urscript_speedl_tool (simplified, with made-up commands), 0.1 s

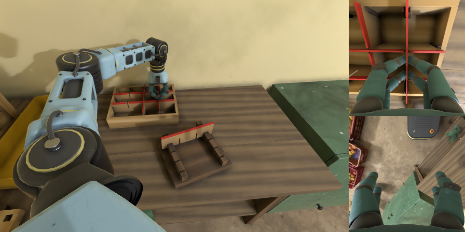R 422 243 -13, 0 100 0, -66 0 75, 112, tips 19 -66 131, 19 66 131, -19 66 131, -19 -66 131. L -73 485 622, -3 100 0, 100 3 9, 0, tips 19 6 130, 19 -7 130, -19 -7 130, -19 6 130. Head 49 45. Camera 1365, 0 71 71, 100 0 0

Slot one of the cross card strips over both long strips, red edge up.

right: speedl(in_tool([0.000, 0.000, 0.000, 0.00, 0.00, 0.00]), a=5)
right: rq_move(0)
right: set_thumb([0.000, 0.000, 0.000])
right: set_index([0.000, 0.000, 0.000])
right: set_middle([0.000, 0.000, 0.000])
right: set_ring([0.000, 0.000, 0.000])
left: speedl(in_tool([0.000, 0.000, 0.011, 0.00, 0.00, 0.00]), a=5)
left: rq_move(254)
left: set_thumb([0.000, 0.000, 0.000])
left: set_index([0.000, 0.000, 0.000])
left: set_middle([0.000, 0.000, 0.000])
left: set_ring([0.000, 0.000, 0.000])
set_head([0.00, 0.00])
